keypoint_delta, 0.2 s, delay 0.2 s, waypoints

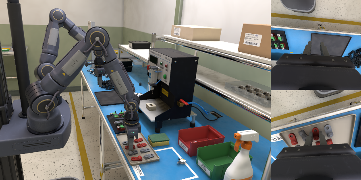R 3 605 889, 0 100 0, -19 0 98, 21. L -220 469 1396, 0 100 0, -34 0 94, 30. Base. Camera 622, 2 34 94, 100 -5 0

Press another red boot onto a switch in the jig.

R499495500497499521505500479 L501500501496501502500501494 B500500500
